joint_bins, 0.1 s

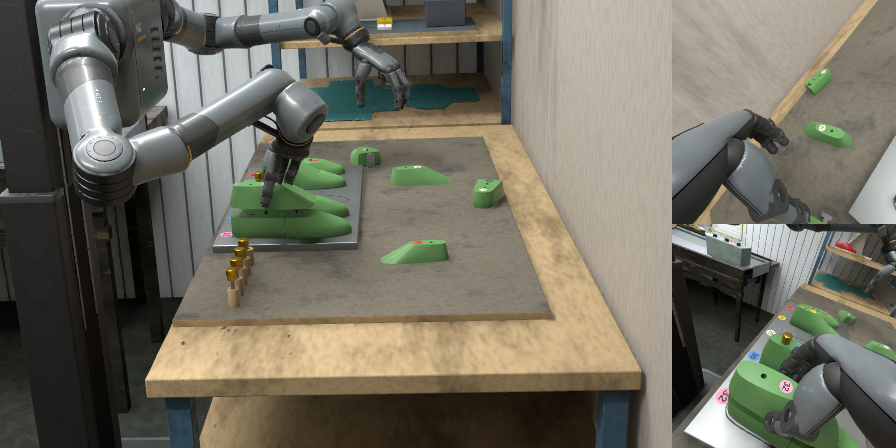R joints 14 57 -22 128 99 -86 -32, 358 -141 105, -34 0 -94, -2 100 1, 41, tips 16 17 124, 26 72 124, 6 75 125, -13 42 57. L joints 13 72 -13 118 65 -62 16, 561 320 171, 0 0 -100, -94 35 0, 74, tips 17 -1 123, 28 -92 125, 6 -92 125, -13 -40 66. Torso joints 716. Base. Camera 610 -1866 634, -7 94 -32, 100 6 -4

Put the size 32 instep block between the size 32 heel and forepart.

127 128 128 128 127 129 127 68 128 128 128 128 128 128 128 128 128 128 128 128 128 128 128 128 128 128 128 198 128 128 128 128 128 128 128 128 128 128 128 128 128 128 128 128
